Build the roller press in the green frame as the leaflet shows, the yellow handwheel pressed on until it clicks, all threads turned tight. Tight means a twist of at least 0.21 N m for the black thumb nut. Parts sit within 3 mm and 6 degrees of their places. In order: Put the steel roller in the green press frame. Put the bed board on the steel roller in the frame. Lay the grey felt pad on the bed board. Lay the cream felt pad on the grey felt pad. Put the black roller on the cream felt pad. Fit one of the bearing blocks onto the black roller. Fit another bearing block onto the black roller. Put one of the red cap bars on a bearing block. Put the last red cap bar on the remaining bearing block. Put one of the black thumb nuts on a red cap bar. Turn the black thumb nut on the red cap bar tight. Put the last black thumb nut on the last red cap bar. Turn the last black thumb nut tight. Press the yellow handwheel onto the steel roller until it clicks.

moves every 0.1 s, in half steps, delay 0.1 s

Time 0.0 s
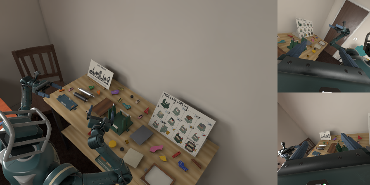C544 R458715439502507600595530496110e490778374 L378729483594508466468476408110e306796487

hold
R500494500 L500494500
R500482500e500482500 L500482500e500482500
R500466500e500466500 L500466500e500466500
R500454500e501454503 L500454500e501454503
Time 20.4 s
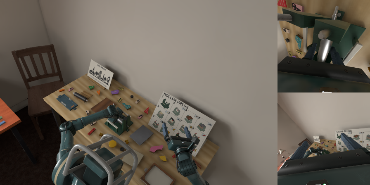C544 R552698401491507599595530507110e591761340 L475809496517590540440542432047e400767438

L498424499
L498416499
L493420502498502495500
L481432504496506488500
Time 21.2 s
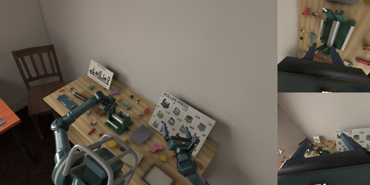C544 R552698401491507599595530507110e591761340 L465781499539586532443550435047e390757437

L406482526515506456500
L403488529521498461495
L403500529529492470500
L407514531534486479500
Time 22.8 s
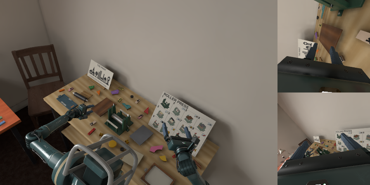C544 R552698401491507599595530507110e591761340 L423804516560541569474591469042e360758413

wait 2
L502510501
L503522499
L506540500
L509550504e515552499
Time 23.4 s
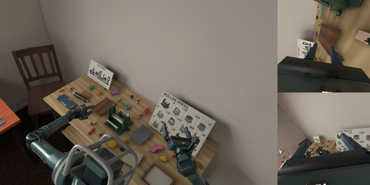C544 R552698401491507599595530507110e591761340 L424806516560541569474591469042e361760413

L510544508
L510530512
L513516516502500501500
L516512515
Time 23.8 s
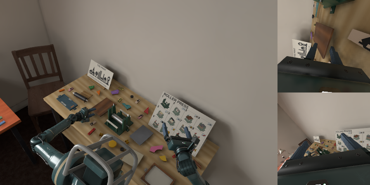C544 R552698401491507599595530507110e591761340 L426815517560540569474591469042e364769414

L514504514
L512504513
L509504510
hold
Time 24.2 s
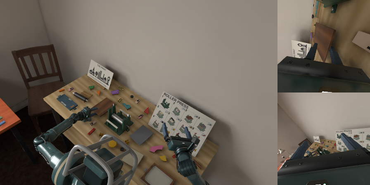C544 R552698400491507599595530507110e591761340 L428816520560540569473592470042e368771416

hold
hold
L502504501500500500460
L502504501500500500460
L501502503500500500462
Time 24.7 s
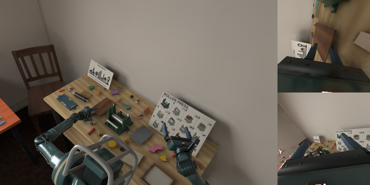C544 R552698400491507599595530507110e591761340 L429817521560541569473591470038e368772417

hold
hold
hold
hold
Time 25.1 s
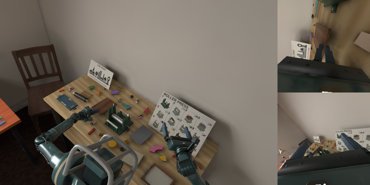C544 R552698401491507599595530507110e591761340 L429816521560540569473592470011e368772417

hold
hold
L499508497
hold
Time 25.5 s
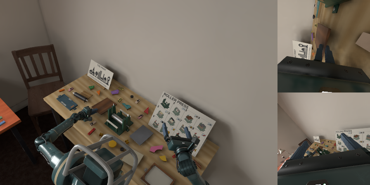C544 R552698400491507599595530507110e591761340 L429816521560539570474592471010e368773416

hold
L498504499
L498494499497500501500
L500482500498500499500
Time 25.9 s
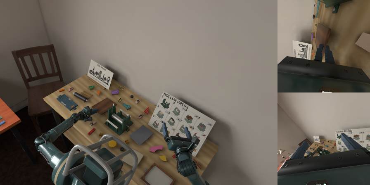C544 R552698400491507599595530507110e591761340 L429816521560539570474592471010e368772417

L501470503498500499500
L502462501501500496500
L499454497507502494500
L497442497512502490500
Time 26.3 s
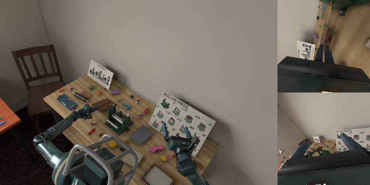C544 R552698401491507599595530507110e591761340 L430809522561536571476593473007e367769416

L497428497519500484500e490522475
L500424489524500481500e494544466
L504428478529500485500e499560459
L513436460536500490500e510582446
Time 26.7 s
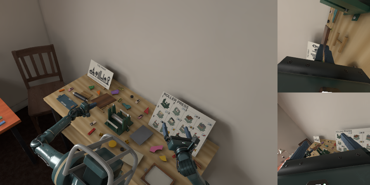C544 R552698401491507599595530507110e591761340 L430795520565521574486598485007e364773411

L517442440546500492500e534616429
L512454434545500496500e555624425
L509468443536498497500e562602438
L514472452529500496500e581592452
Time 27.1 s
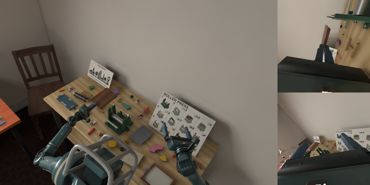C544 R552698401491507599595530507110e591761340 L432783508565495576491599515007e370794397

L516474453525502497500e617596457
L524478437521500495500e616582448
L533484419515500495500e594560433
L544486412505502493500e556536427
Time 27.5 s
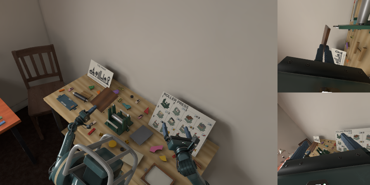C544 R552698401491507599595530507110e591761340 L436777496565479573493594533007e391814386

L556490415494502493500e518516430
L565496437480504497500e506506457
L569498460468504499500e512504490
L565498486463502503500
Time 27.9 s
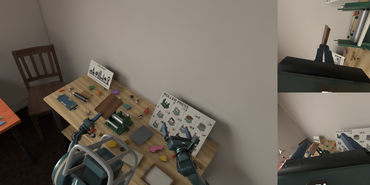C544 R552698401491507599595530507110e591761340 L447775479565481574496596528007e398818372

L556496511457502507500
L541500522459500508500
L527506519469498507500
L517512511481500504500
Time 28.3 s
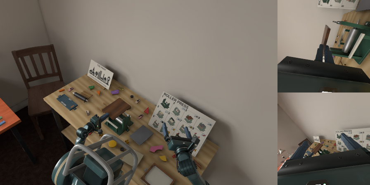C544 R552698401491507599595530507110e591761340 L459775479565508576492600497007e407819383

L507514505
L502512501
L502508501
L500504500500500500500
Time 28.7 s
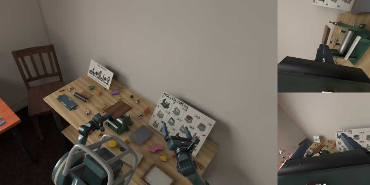C544 R552698401491507599595530507110e591761340 L461778481565515575490599489007e409819386

hold
hold
L500500500
L504508501
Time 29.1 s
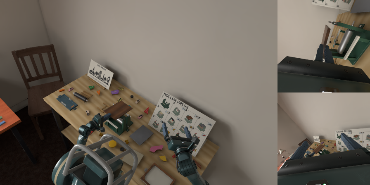C544 R552698401491507599595530507110e591761340 L461779481565516575490599488007e409819386

L505520504503500499500
L503540503
L503558503
L502564501e498508461
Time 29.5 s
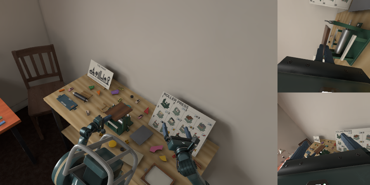C544 R552698401491507599595530507110e591761340 L462785481565515575490599489007e408820383

L500562500
L498546499
L498528499
L500514500
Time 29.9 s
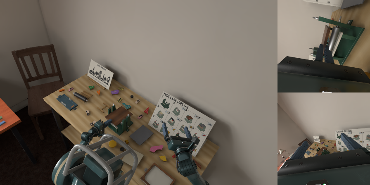C544 R552698401491507599595530507110e591761340 L462797481565515575490599489007e407821376

hold
L500500500501498498500
hold
hold
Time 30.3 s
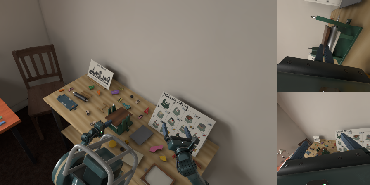C544 R552698401491507599595530507110e591761340 L462798481564515575490599489007e407821375

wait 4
L500498500
hold
hold
L504500501502500501500
L506502502
L504504501503502499500
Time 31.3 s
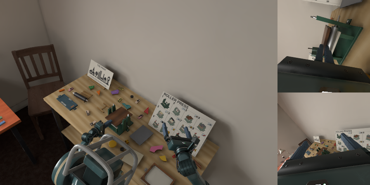C544 R552698401491507599595530507110e591761340 L463798482564514575490599490007e407821375

L502506501502502501540
L501504498500500500540
L501500498500500500538
L500500500
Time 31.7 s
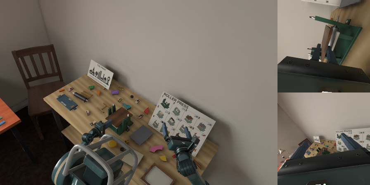C544 R552698401491507599595530507110e591761340 L463799482565514575490599490026e407821375

hold
hold
hold
hold
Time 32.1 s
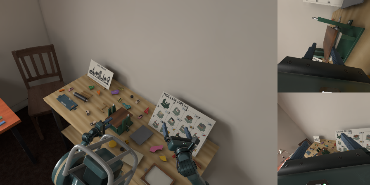C544 R552698400491507599595530507110e591761340 L463797482565512575491599492049e407820375

hold
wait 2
L500520500
L498526499
L495528496
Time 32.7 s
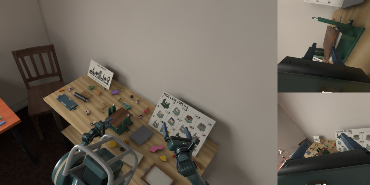C544 R552698400491507599595530507110e591761340 L463797482565511575491599493049e407820375

L489528489
L482526480
L479502477
L481482478
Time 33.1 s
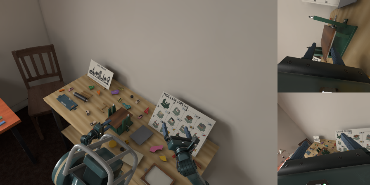C544 R552698401491507599595530507110e591761340 L460801479565513575490599491050e404820372

L483472478
L487476484
L491484490
L495492496
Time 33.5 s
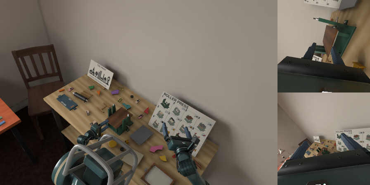C544 R552698401491507599595530507110e591761340 L457796475565514575490599490050e401820369

L499496497
hold
hold
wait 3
L500502500
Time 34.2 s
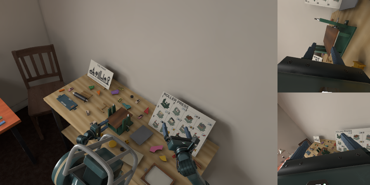C544 R552698401491507599595530507110e591761340 L457795474565514575490599490050e401820369

hold
hold
hold
L499492497
L497482497498502499500
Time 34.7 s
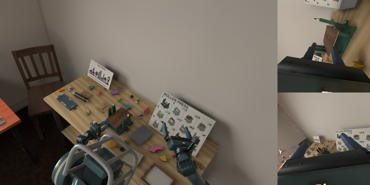C544 R552698401491507599595530507110e591761340 L457795474565514575490599490050e401820369

L501468498494506498500e497498525
L509458504491514496500e491494550
L527456519482526495500e482482592
L541460533474536494500e481468621
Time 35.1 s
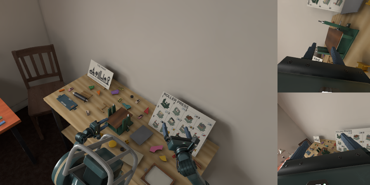C544 R552698401491507599595530507110e591761340 L457789474569516571491599487050e400819374

L547466539470540499500e486454632
L549474540471540508500e497444632
L549488545472536517500
L550498549473532526489
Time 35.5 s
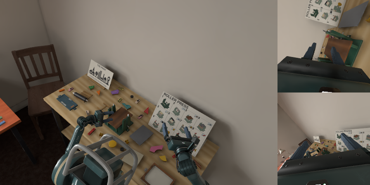C544 R552698401491507599595530507110e591761340 L467781482585529543484594469050e397809403

L549504551477524532500
L546508552479516537473
L546510554484506543500e564420580
L542512557488496547476e571420566
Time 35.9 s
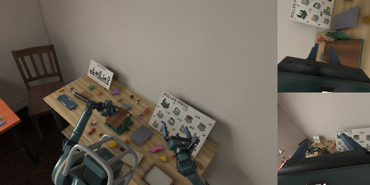C544 R552698401491507599595530507110e591761340 L478782493582555519456579458031e404791427

L542516557491486546500e574424552
L539518556494480545487e577430538
L538522553497472542500
L535522550501468537500
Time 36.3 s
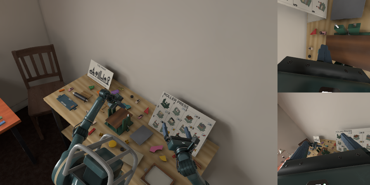C544 R552698401491507599595530507110e591761340 L487785506556581518436556447000e420774439

L528530543504468529500
L525538535506472524500
L517548524505482515500
L511554511503490508500
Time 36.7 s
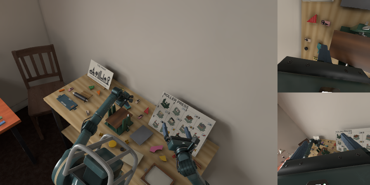C544 R552698401491507599595530507110e591761340 L492791515531591529439542433000e434764441

L505544504
L504528501
L500514500
L501506498
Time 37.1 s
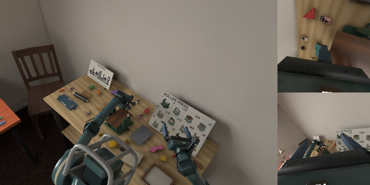C544 R552698401491507599595530507110e591761340 L493800517526591531440541431000e437766440

L500502500
hold
hold
hold
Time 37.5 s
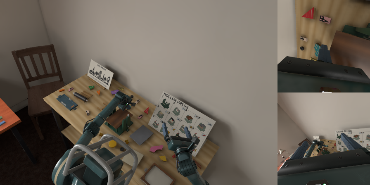C544 R552698401491507599595530507110e591761340 L493801517526591531440541431000e436767440

L502506501
L500514500
L499518497
L499516497
L497510497
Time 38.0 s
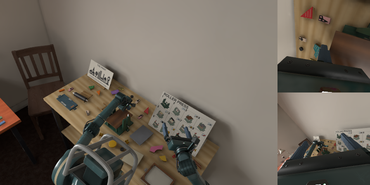C544 R552698401491507599595530507110e591761340 L493804517526591531440541431000e436768440

L495504496
L495500496
L498500495
hold
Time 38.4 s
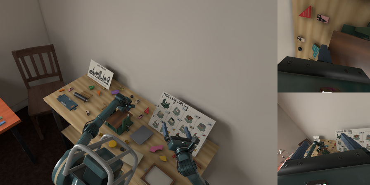C544 R552698401491507599595530507110e591761340 L492805516526591532440541431000e435770439

L498500499
L498500499
hold
hold
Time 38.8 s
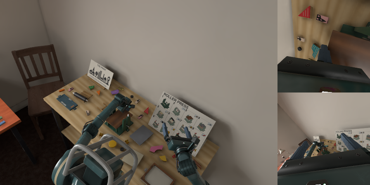C544 R552698401491507599595530507110e591761340 L492805515526591531440541431000e434770439

hold
L498500499
L497500497
L497500497
hold
L498502499
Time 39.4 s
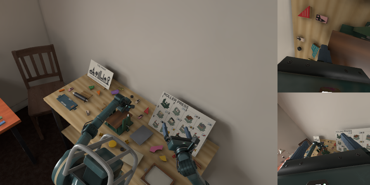C544 R552698401491507599595530507110e591761340 L492805515526591532440541431000e433771439

hold
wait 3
L499500497
hold
L498502499
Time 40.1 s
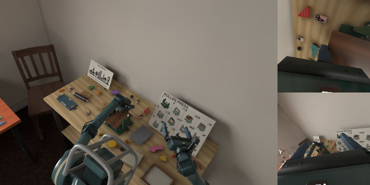C544 R552698401491507599595530507110e591761340 L491805515526591531440541431000e433771439

hold
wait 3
L505500504
L507500509
L511494511
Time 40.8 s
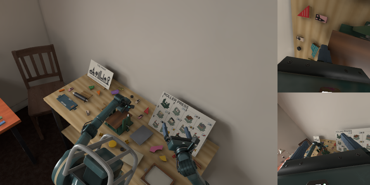C544 R552698401491507599595530507110e591761340 L492805515526591531440541431000e433771439

L509486510
L507472505
L500460500
L494454493e497492503
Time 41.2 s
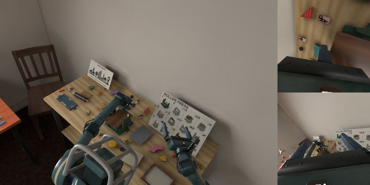C544 R552698401491507599595530507110e591761340 L493802517526591531440541431000e436767440

L491456490
L493470491
L494482493
L497492497
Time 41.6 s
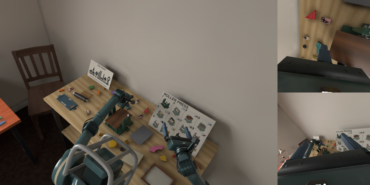C544 R552698401491507599595530507110e591761340 L492793515526591532440541431000e434766441

L498496499
hold
hold
hold
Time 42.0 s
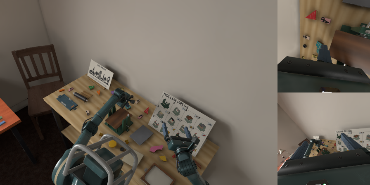C544 R552698401491507599595530507110e591761340 L491792515526591531440541431000e434766441

R499510504497500503500 L498496495499496497500
R494522510493498506500 L494490487496492494500
R488540519490498509500 L488484476494486489500
R484558526484498513500 L482476463491480484500
